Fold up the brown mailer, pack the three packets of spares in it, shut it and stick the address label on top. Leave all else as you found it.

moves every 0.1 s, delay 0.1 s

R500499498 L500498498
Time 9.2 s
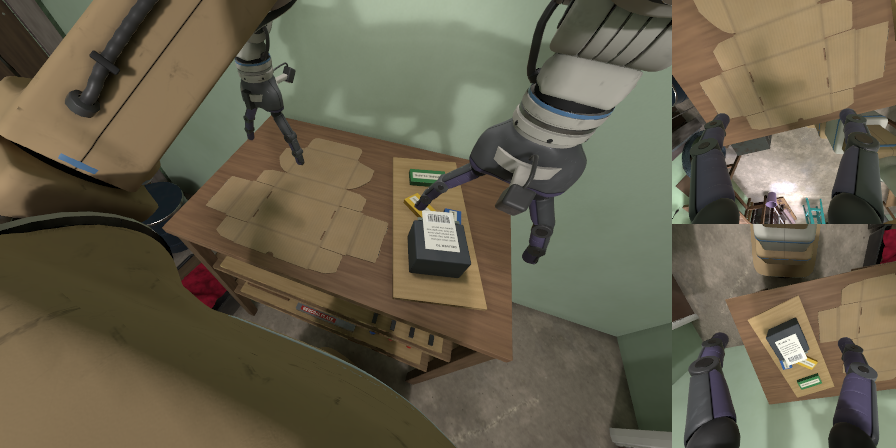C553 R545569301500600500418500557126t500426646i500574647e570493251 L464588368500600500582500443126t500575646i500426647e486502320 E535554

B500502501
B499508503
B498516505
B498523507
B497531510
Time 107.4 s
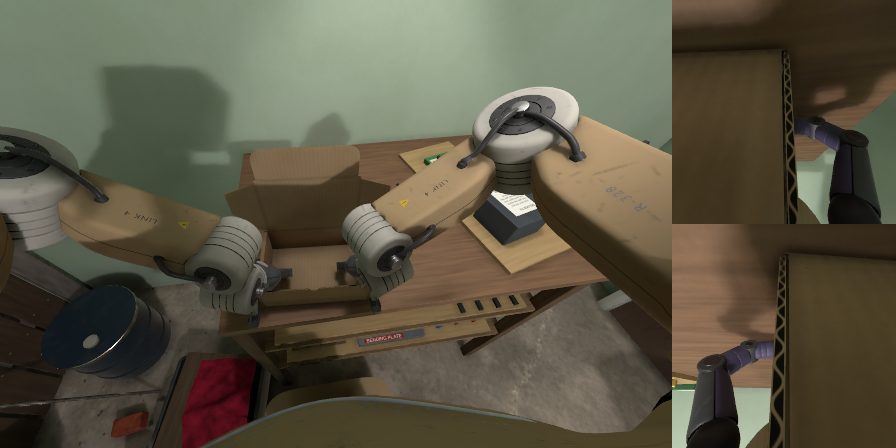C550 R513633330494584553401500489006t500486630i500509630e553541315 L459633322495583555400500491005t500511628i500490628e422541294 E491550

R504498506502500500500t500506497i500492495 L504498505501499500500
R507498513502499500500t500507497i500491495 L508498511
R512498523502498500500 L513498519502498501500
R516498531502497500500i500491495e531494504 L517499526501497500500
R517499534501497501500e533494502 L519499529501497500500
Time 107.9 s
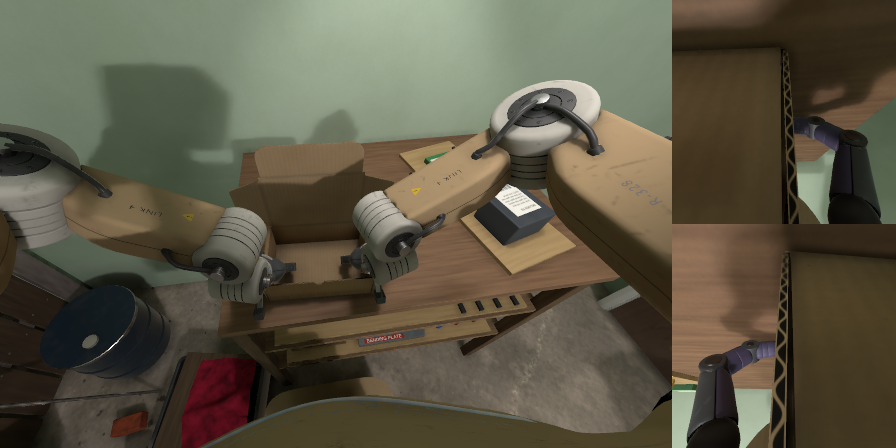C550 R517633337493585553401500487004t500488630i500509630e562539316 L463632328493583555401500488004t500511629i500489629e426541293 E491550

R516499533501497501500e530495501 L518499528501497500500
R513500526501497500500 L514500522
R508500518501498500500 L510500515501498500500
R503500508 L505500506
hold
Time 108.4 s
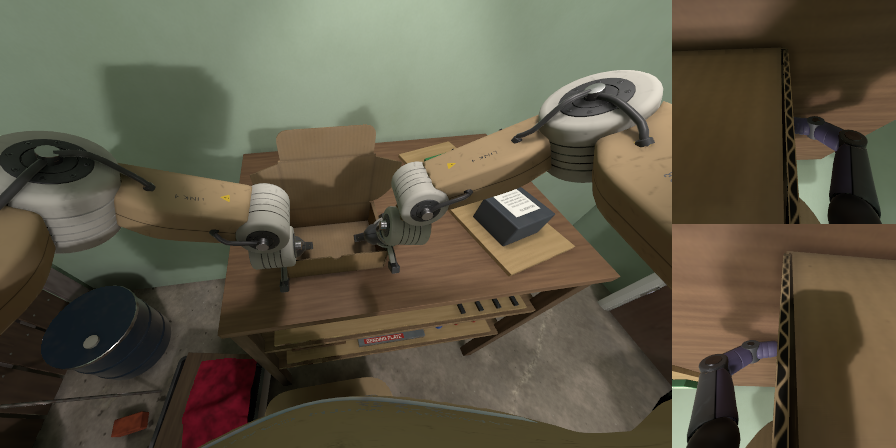C550 R523634350491585553402500483004t500488630i500509630e572538316 L469633340491583555401500484004t500510629i500489629e433543293 E491550

R499500499 L500500499
hold
R500499499500500500500 L500499499500500500500
hold
hold
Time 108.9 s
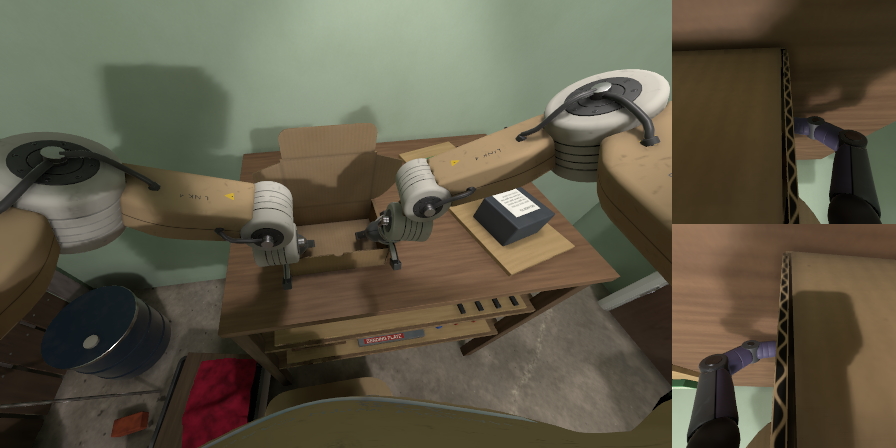C550 R524634351490585552402500482004t500488630i500509630e573538316 L470633341491583555401500484004t500510629i500489629e433543293 E491550

L499499498
hold
R500498499500500500500 L500498499
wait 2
R499499498 L499499498
Rt500505497i500493496 Lt500496498i500506497
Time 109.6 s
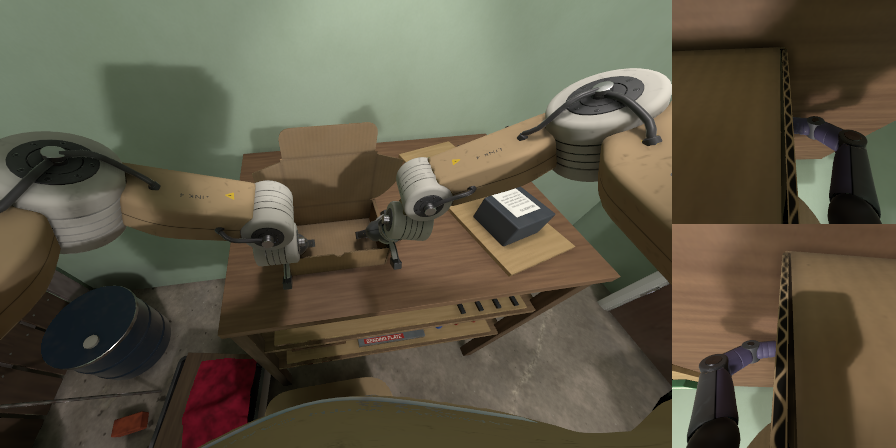C550 R524633351490585552402500482004t500488630i500509630e573537316 L470633340491583555401500484004t500510629i500489629e433543293 E491550

Rt500502499i500497499 Lt500499499i500502499
Rt500499500i500501500 Lt500501500i500499500
Rt500497500i500503500 Lt500503500i500497500
Rt500495500i500505500 Lt500505500i500495500
Rt500489501i500512500 Lt500511501i500490500
Rt500493500i500511500 Lt500508500i500491501
Ri500507500 Lt500505500i500495501
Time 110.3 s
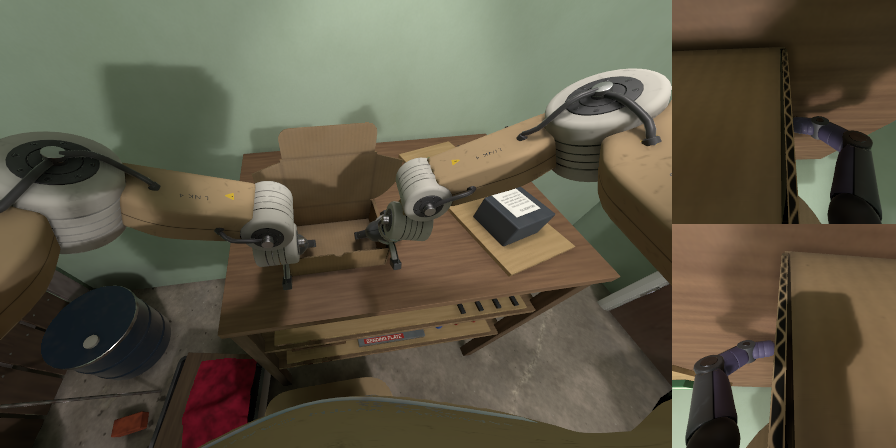C550 R524633351490585552402500482016t500482630i500515631e573538316 L470633340491583555401500484016t500517630i500484629e433543293 E491550

Rt500500499i500502500
Rt500501500
R500497499 L499497499
R499485498502500500500 L499487498
R499471496 L499474497
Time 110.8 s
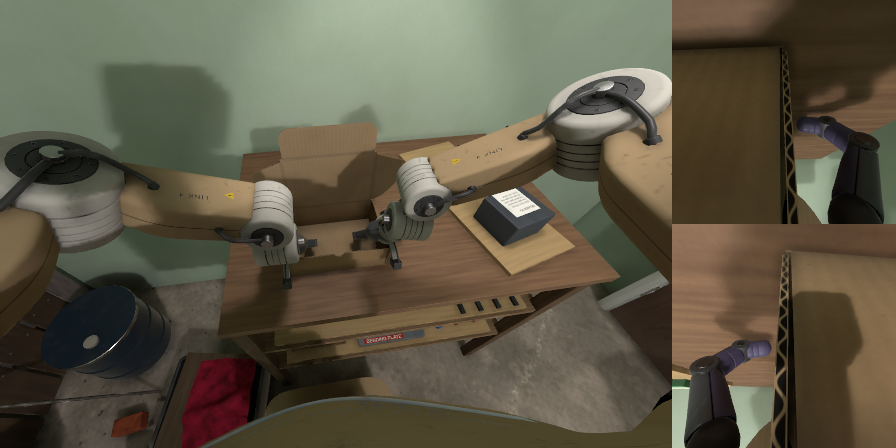C550 R524631351490585553402500482026t500478630i500521631e573536316 L470631340491583555401500484026t500522630i500479630e433542293 E491550

R501456494 L499460495
R504449493500501500500e508464495 L498451492500501500500e494461499
R512450494498503501500e514463493 L493449489500504499500e487454496
R523456495496507501500 L486453486499508499500e470459493
R542468498493513503500 L473461481498519497500
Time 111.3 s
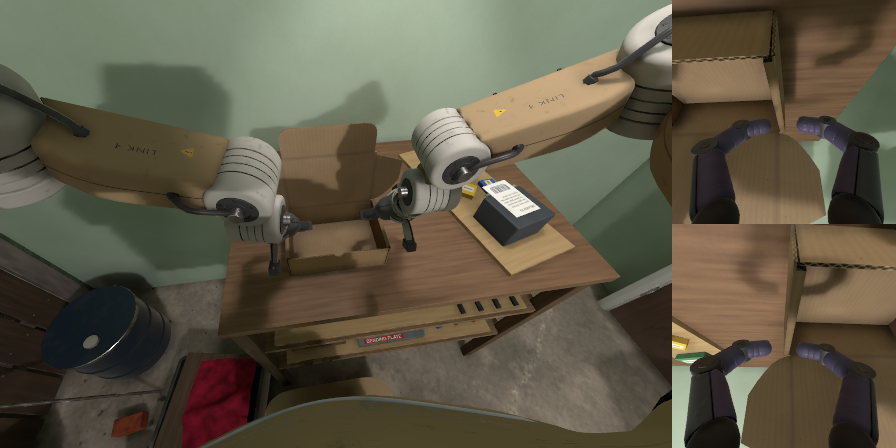C550 R530608349491585552401498487026t500479630i500521631e580519313 L467608336496583555400501490026t500522630i500479630e425522292 E491550

R557480501490518505500 L461469477497528495500
R560487504488524505500 L455471474497533493500
R557491506486529505500 L454470473497535493500
R551493508486533504500e515498492 L454471473497535493500
R549496509485536503500e504497497 L455471474497535493500
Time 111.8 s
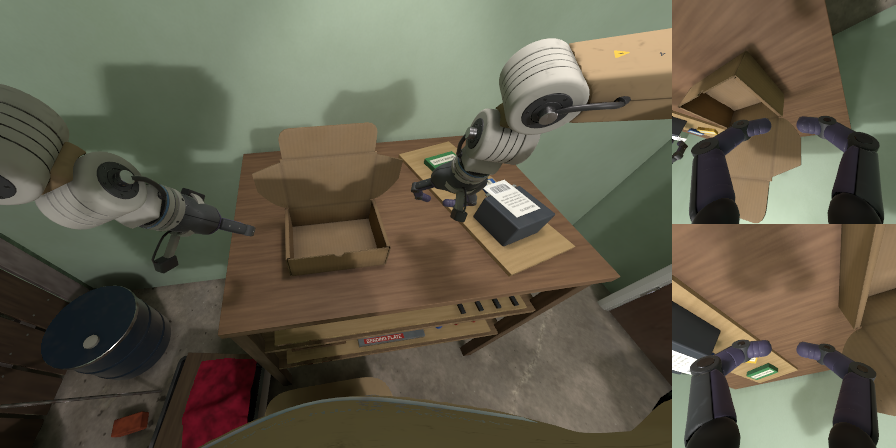C550 R557602351501594535404490527026t500479630i500521631e600516306 L449594324529584545409511539026t500522630i500479630e385519275 E491550

R553495507486538501500e496493500 L456471475497535493500
R554492504488536499500e495493500 L460473477497533493500
R536493501493523499500e495496501 L475482485498521495500
L492493494499508498500
R502499499
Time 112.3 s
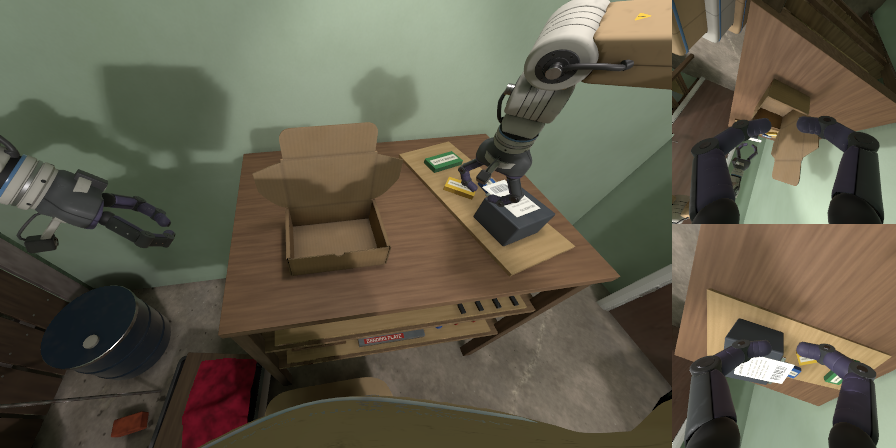C550 R580599353512599512433499574026t500479630i500521631e602514304 L432582313555581520440521577026t500522630i500479630e366521250 E491550

hold
hold
R500499499500500500500
hold
L500499499
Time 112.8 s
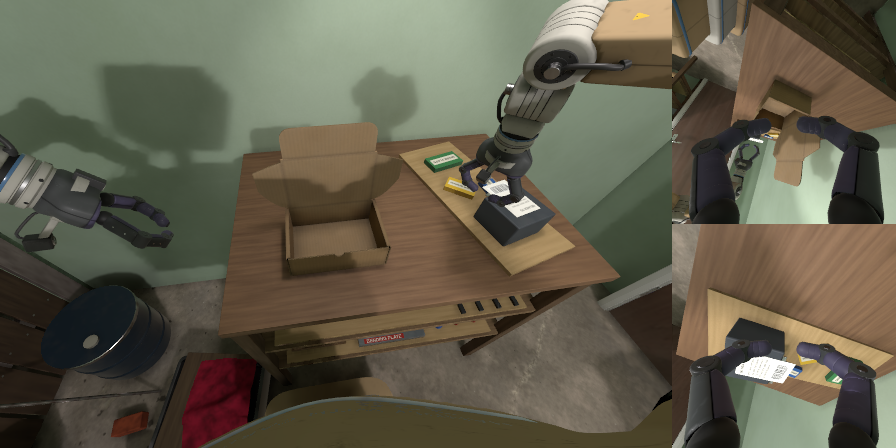C550 R580599354513598512433500574026t500479630i500521631e601514304 L432582313555581520441521578026t500522630i500479630e366521250 E491550

hold
hold
B500497504
B499488517
B498475534
B497464549
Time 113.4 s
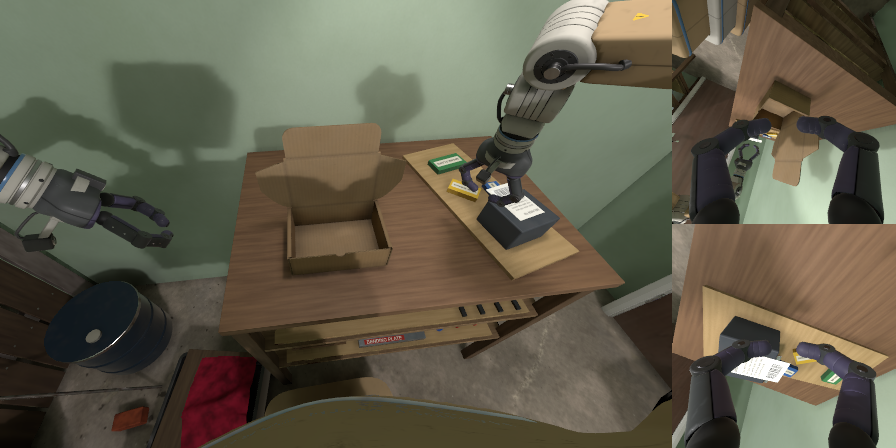C550 R581599354513598512433500574026t500479630i500521631e603514304 L432582313555581520441522578026t500522630i500479630e367521250 E491550

B497456561
B497453565
B497453564
B497458557
B497467546
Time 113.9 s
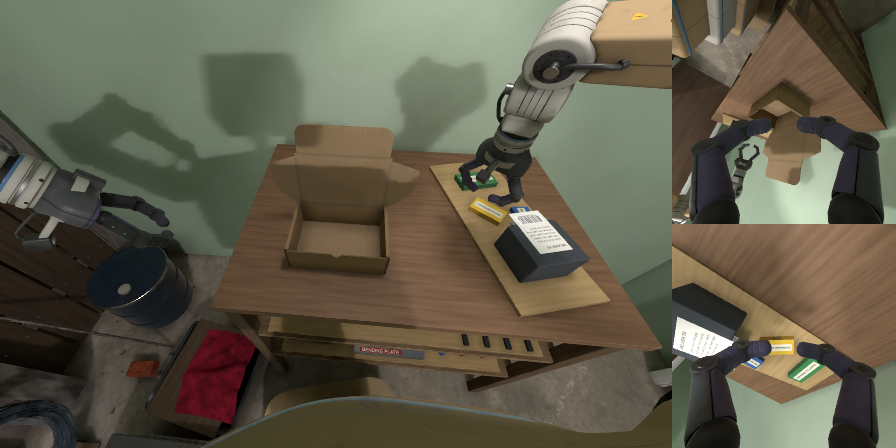C550 R580600354513599512433500574026t500479630i500521631e600514305 L431582313555581520441521578026t500522630i500479630e365521250 E491550

R499498498 B498480528
B500493511
hold
hold
R501499498500500500500
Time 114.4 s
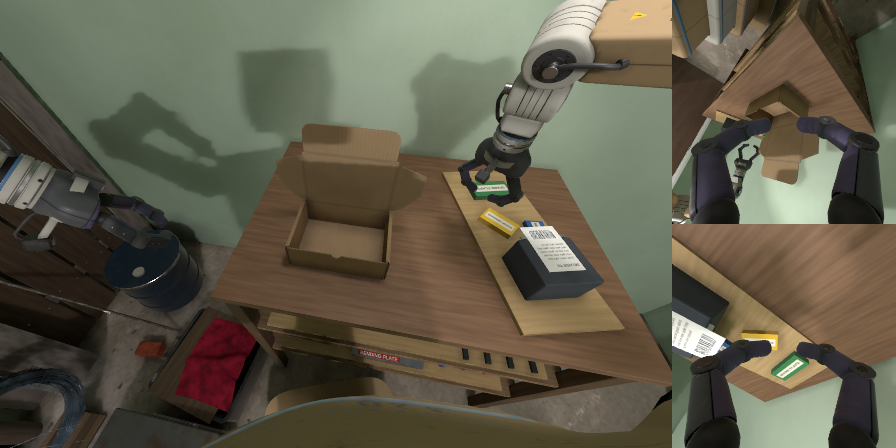C550 R580599354513598512433500574026t500479630i500521631e602514304 L431582313555581520441522577026t500522630i500479630e366521250 E491550

hold
hold
hold
hold
R524504504
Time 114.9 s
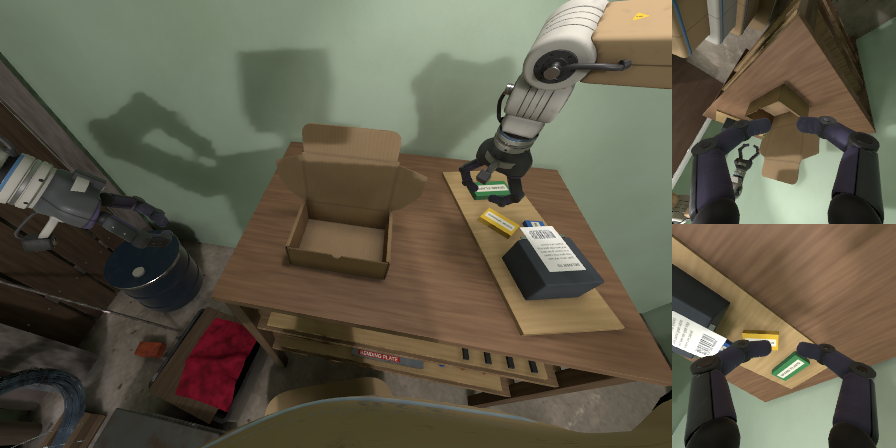C550 R580600353513598512433500574026t500479630i500521631e601514304 L431582313555581520441521578026t500522630i500479630e366521250 E491550

R549509510500501500500
R562511512
R558510511
R535505506
R513501501
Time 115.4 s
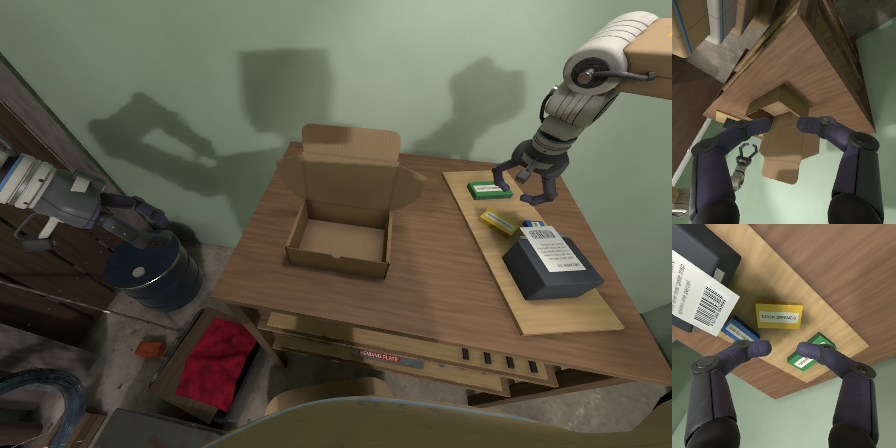C550 R605605359512599511434500575026t500479630i500521631e608519301 L431582313555581520441521578026t500522630i500479630e365521250 E491550

R501498499
hold
hold
Rt500494506i500506506
Rt500478515i500522515
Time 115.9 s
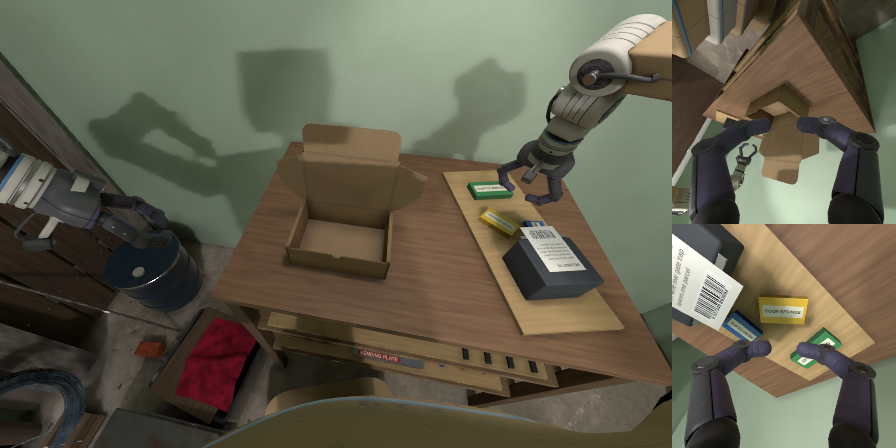C550 R605605359513599511434500575028t500477632i500522632e609519301 L431582313555581520441521578026t500522630i500479630e366521250 E491550

Rt500463516i500541516
Rt500458509i500545509
Rt500472502
Rt500482498i500516498
hold
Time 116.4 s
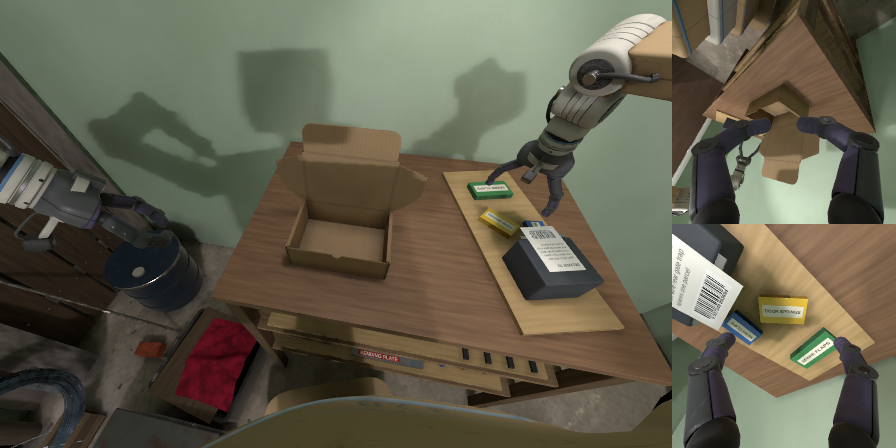C550 R605605359513599511434500575125t500430647i500572647e609519301 L431582313555581520441521578026t500522630i500479630e366521250 E491550

Ri500502500
hold
R500500499t500505500i500493500
R500508499t500514500i500488500
R500517498i500489500
R500521498t500510500i500490500
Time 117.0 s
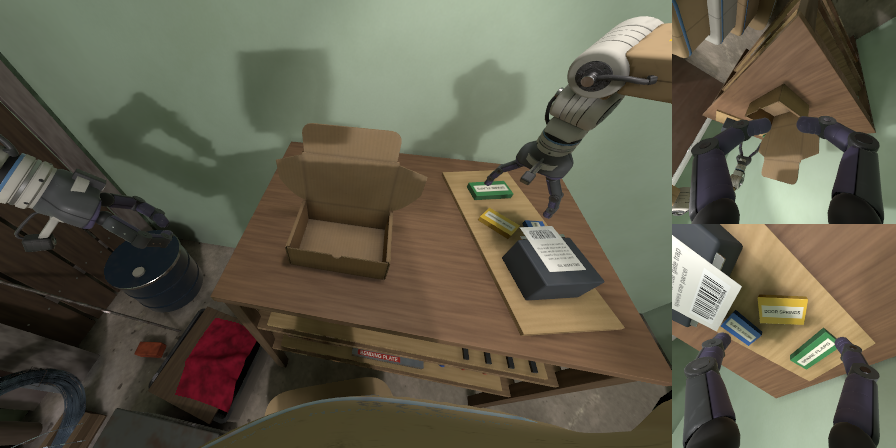C550 R605607360513599511434500575113t500435646i500565647e609521302 L431582313555581520441521578026t500522630i500479630e366521250 E491550

R500521498t500505500i500496500
R500521498t500503500i500496500
R500519498t500498501i500494501e499518504
R500518499t500511502i500474500
R501518499t500502500i500494500
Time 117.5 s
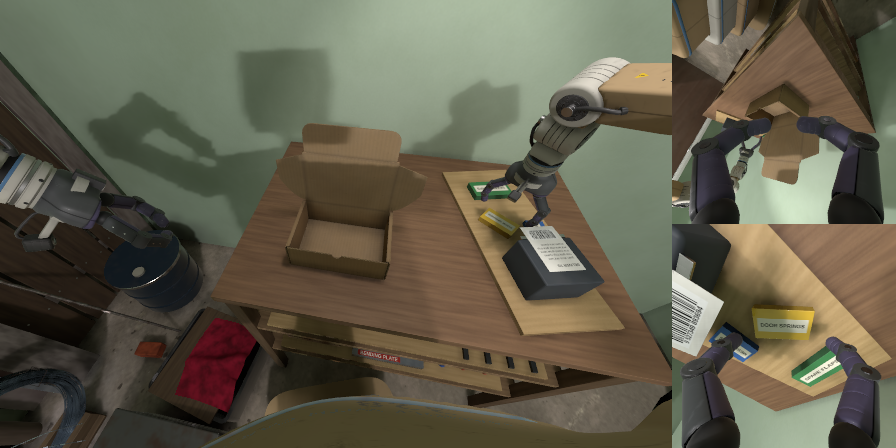C550 R605619359513599511434500575098t500441647i500556647e609529304 L431582313555581520441521578026t500522630i500479630e366521250 E491550

R500514499t500517500i500478499
R500511498t500495499i500513499
R499509499t500494499i500513499
R500510498t500490499i500519499
R500506499i500510499
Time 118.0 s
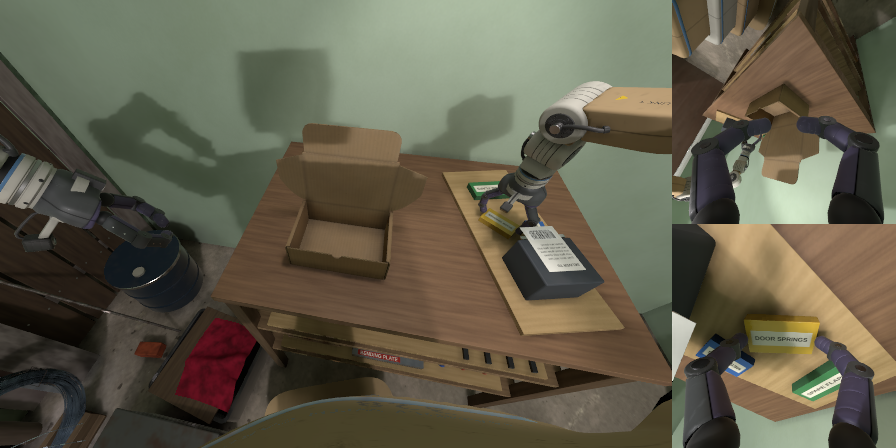C550 R605627359513599511434500575091t500444647i500552647e608533305 L431582313555581520441521578026t500522630i500479630e366521250 E491550

Rt500499500i500503500
R500498498i500499500
hold
hold
hold
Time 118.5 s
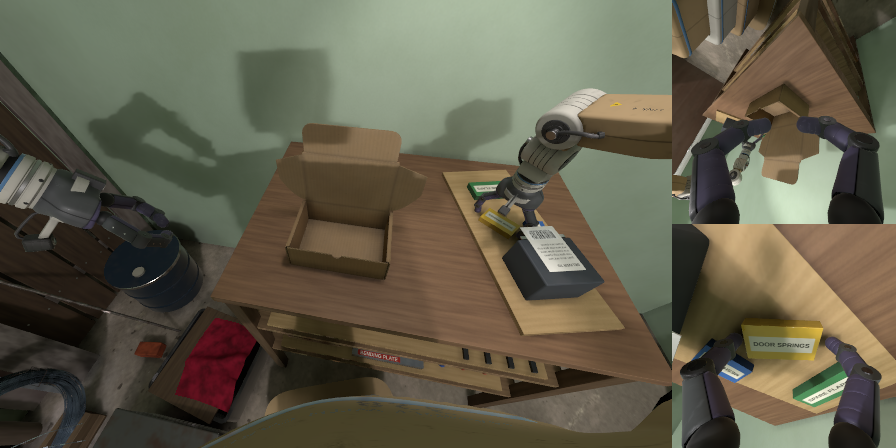C550 R606628359513599512434500575098t500442646i500557647e609533304 L431582313555581520441521578026t500522630i500479630e366521250 E491550

R499498499
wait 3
Rt500505500i500495500
hold
Ri500495500
Rt500502500i500495500
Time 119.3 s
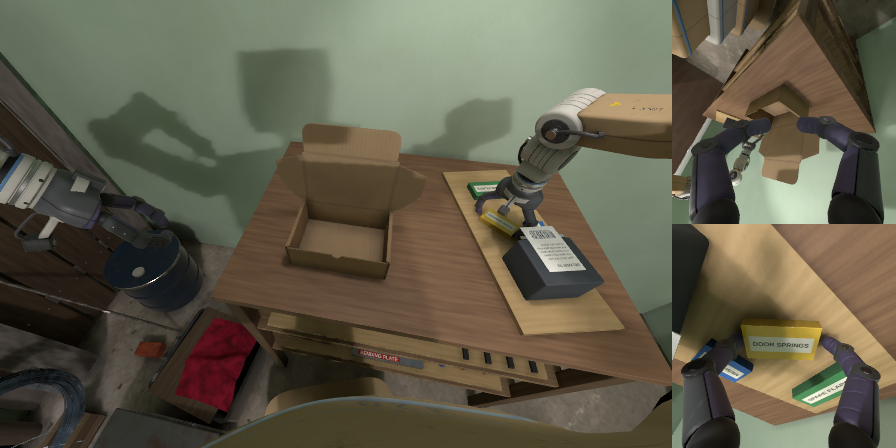C550 R605628359513599511434500575089t500447646i500552647e608533304 L431582313555581520441521578026t500522630i500479630e366521250 E491550

Ri500495500
Rt500497500i500495500
Ri500495500
Ri500495500
Ri500495500
Ri500495500
Ri500495500
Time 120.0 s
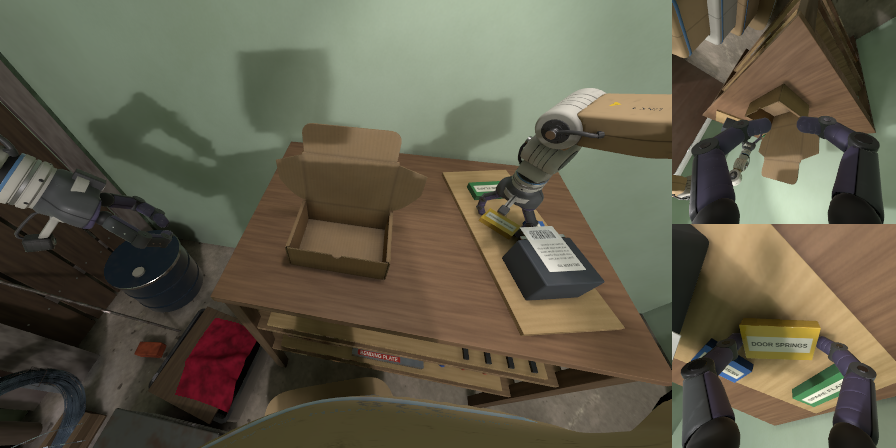C550 R605628359513599511434500575083t500444646i500544647e608533304 L431582313555581520441521578026t500522630i500479630e366521250 E491550

Rt500506500i500497500
Rt500511500i500492500
Rt500514500i500487499
Ri500484498
Rt500512500i500482498
hold
Ri500483498
Ri500484498
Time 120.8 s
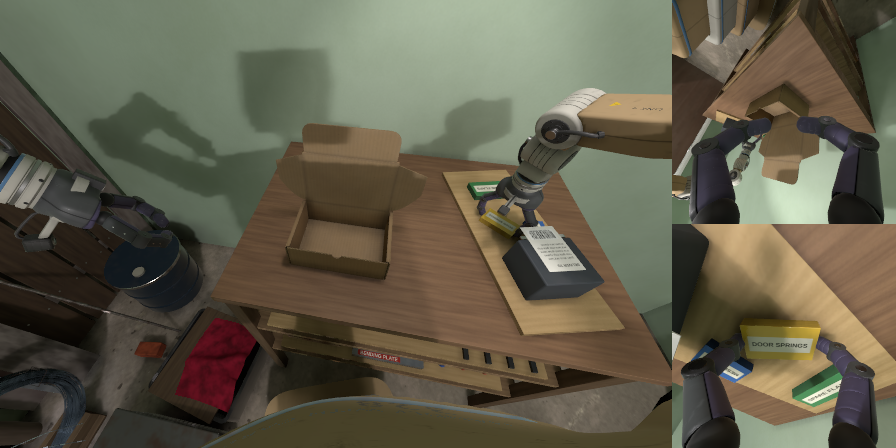C550 R605628359513599511434500575079t500448646i500543647e608533304 L431582313555581520441521578026t500522630i500479630e366521250 E491550

R499491498
R499478498
R500463499
R500449499
R493450494500498500500
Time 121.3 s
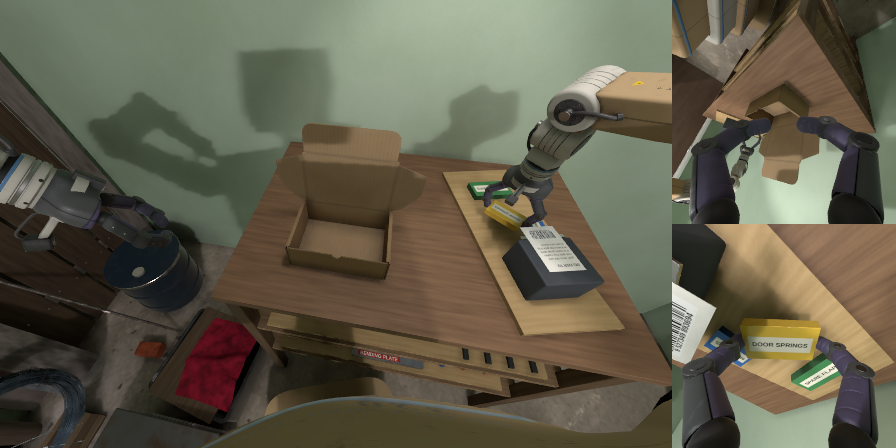C550 R605614359513598512434500575079t500448646i500543647e610526302 L431582313555581520441521578026t500522630i500479630e366521250 E491550

R480462486500493500500
R467477477500488499500e502483494
R456490471499484499500e499484496
R448497467499481500500e495488500
R445499466499479501500e491492504
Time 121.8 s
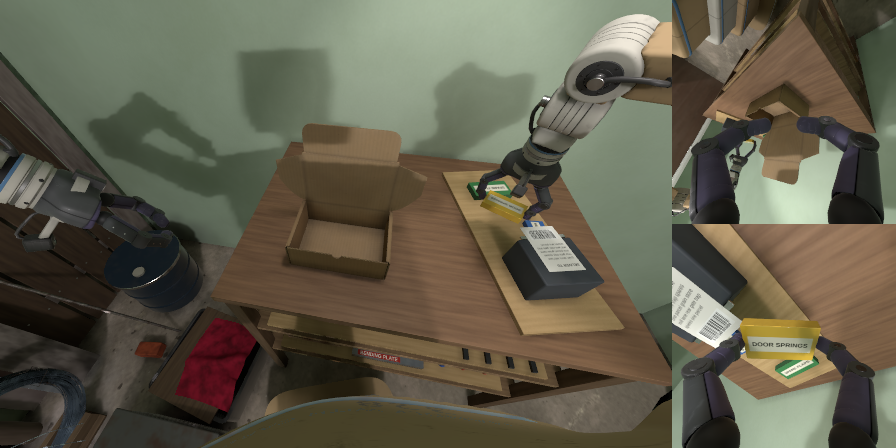C550 R587603348511598515418500558079t500448646i500543647e612517299 L431582313555581520441521578026t500522630i500479630e366521250 E491550

R443498469499478501500e484493509
R442496474499477500500
R441495479499478500500
R440495484499481501500e460486516
R439497490499487501500e452485516
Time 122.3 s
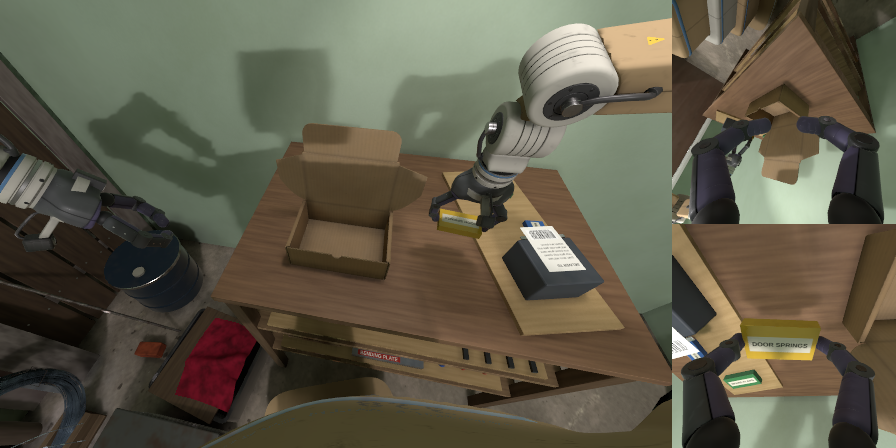C550 R556601335505598517402501522079t500448646i500543647e598512305 L431582313555581520441521578026t500522630i500479630e366521250 E491550

R439499499e446492517
R438501504500498501500e442500516
R437501506500499501500e441504512
R441504509e442508507
R446509515
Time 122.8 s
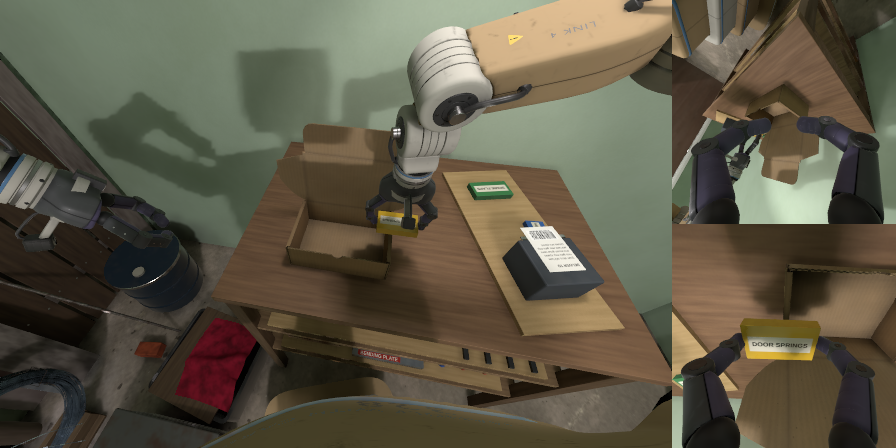C550 R527602337504598517401501516079t500448646i500543647e574510311 L431582313555581520441521578026t500522630i500479630e366521250 E491550

R453514519
R460518521
R471525521
R486533522
R496536519
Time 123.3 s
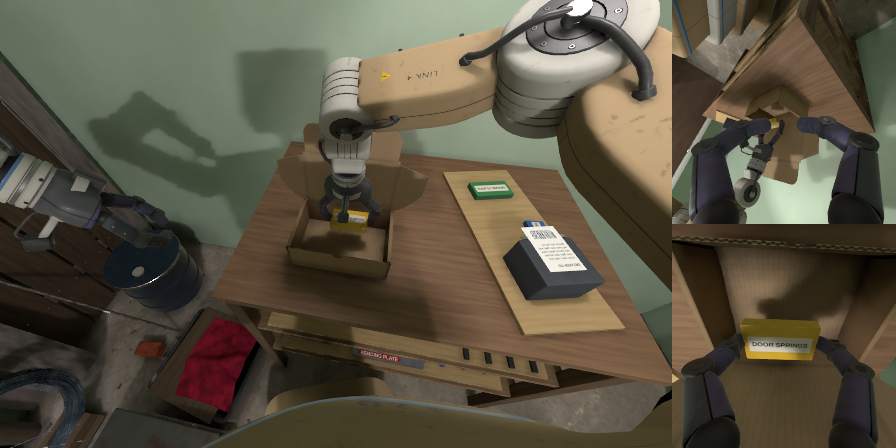C550 R505613347504599516401501516079t500448646i500543647e548520311 L432582313555581520441521578026t500522630i500479630e367521250 E491550

R500536515
R502531509
R503522503
R502512500e497518500
R502504499e499512500
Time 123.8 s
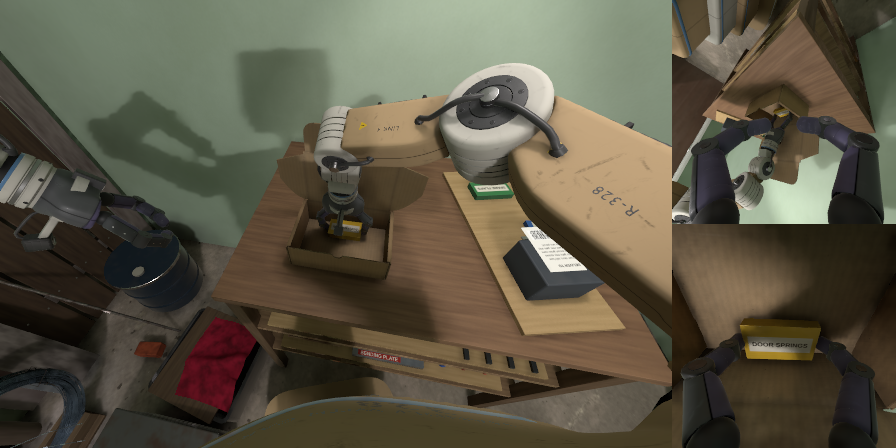C550 R503629352503599517401500516079t500448646i500543647e540536310 L432582313555581520441521578026t500522630i500479630e366521250 E491550

Re498504500
R503499499
hold
hold
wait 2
R503499498
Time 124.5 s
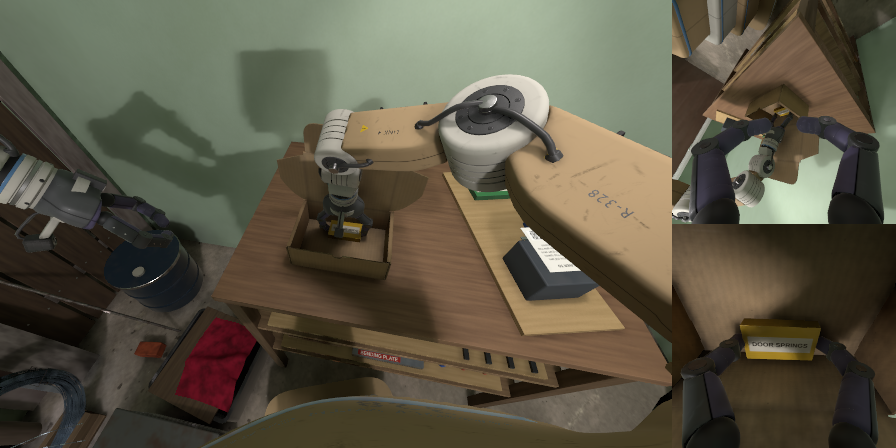C550 R504630353503598517401500516079t500448646i500543647e541537310 L432582313555581520441521578026t500522630i500479630e366521250 E491550

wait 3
Rt500506500i500492499
Rt500501500i500500501
Rt500498500i500502500
Rt500496500i500504500
Rt500492500i500510500
Rt500494500i500510500
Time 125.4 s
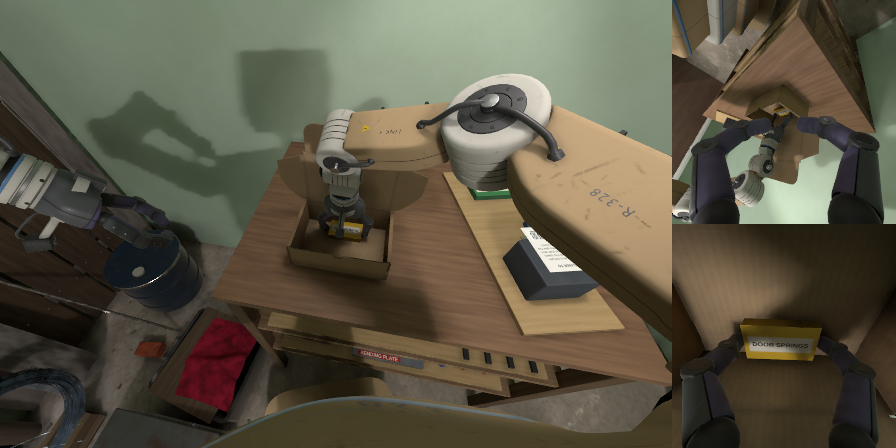C550 R504630353503598517401500516085t500445646i500547647e541537310 L432582313555581520441521578026t500522630i500479630e366521250 E491550

Rt500501500i500507500
Ri500504499
Ri500501500
hold
R502491499t500501500i500499500
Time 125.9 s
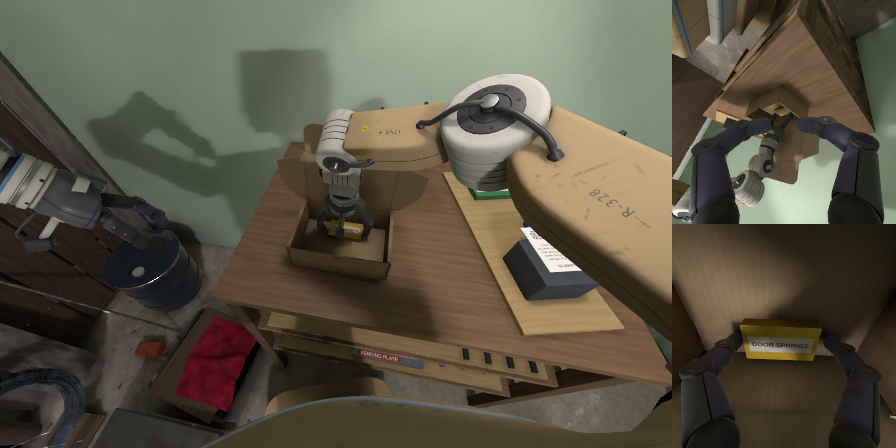C550 R504630353503598517401500516095t500444646i500556647e541537310 L432582313555581520441521578026t500522630i500479630e366521250 E491550

R502479499
R503468494
R505461485
R510459478
R519461475500500500500e527465501
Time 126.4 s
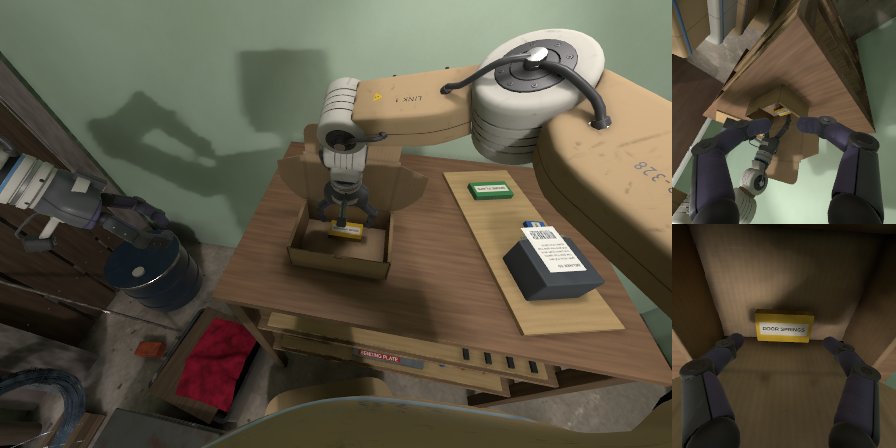C550 R505616349503598518401500516093t500445646i500555647e546529311 L432582313555581520441521578026t500522630i500479630e366521250 E491550

R533467473e538465500
R549474471500500500500e552472500
R560483474500499500500e561482498
R566488478502498500500e565487493
R566493483503497499500
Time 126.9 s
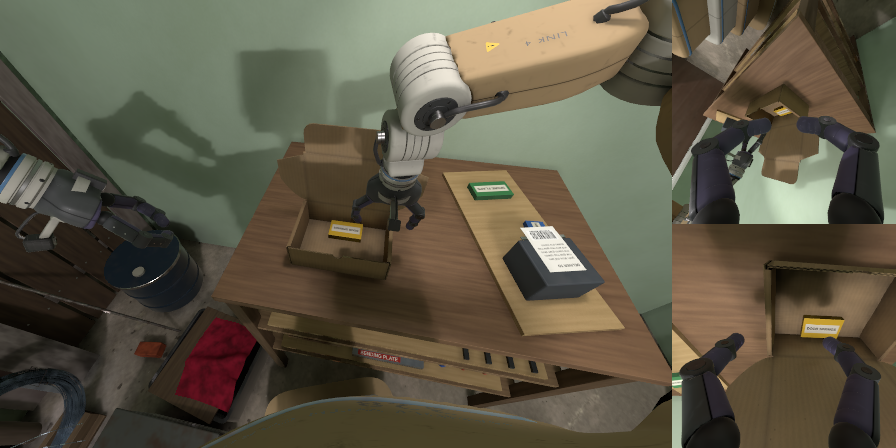C550 R528602336502598520401499515093t500445646i500555647e570513312 L432582313555581520441521578026t500522630i500479630e366521250 E491550

R567496486504496499500
R567499497505495499500
R562500513505495500500
R558500527506495499500e549512475
R555499536507495499500e539516477
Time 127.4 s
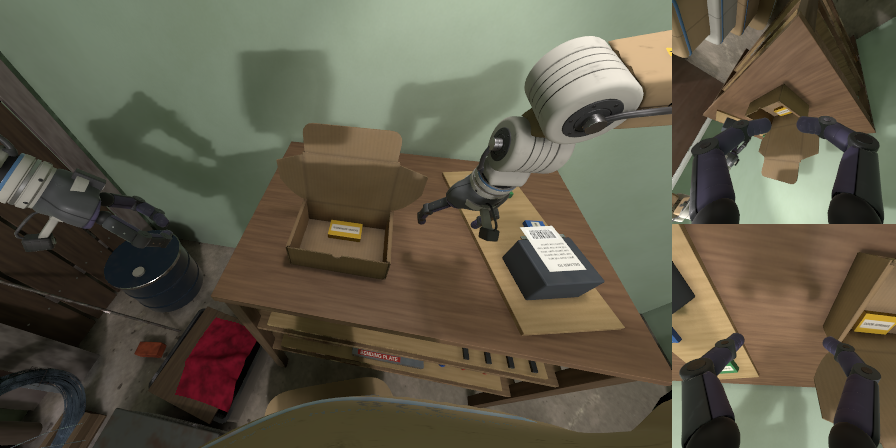C550 R564601340499595531400498505093t500445646i500555647e610515300 L431582313555581520441521578026t500522630i500479630e366521250 E491550

R551499540507495499500
R550500541506496499500
R548501543506496499500
R544502546506497499500
R542503548505498499500
